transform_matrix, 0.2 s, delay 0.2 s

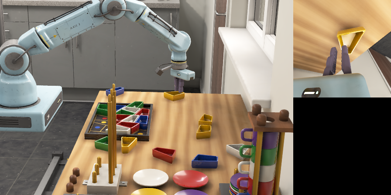R 668 216 51, 0 0 -100, -68 73 0, 13. Base. Camera 633 -1724 678, -5 94 -33, 100 5 1
matrix: -0.730 -0.683 -0.001 0.668 -0.683 0.730 -0.002 0.216 0.002 -0.001 -1.000 0.051; gripper: 0.013
base: 0.000 0.000 0.000

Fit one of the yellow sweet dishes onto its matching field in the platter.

matrix: -0.729 -0.685 0.000 0.668 -0.685 0.729 -0.002 0.216 0.001 -0.001 -1.000 0.039
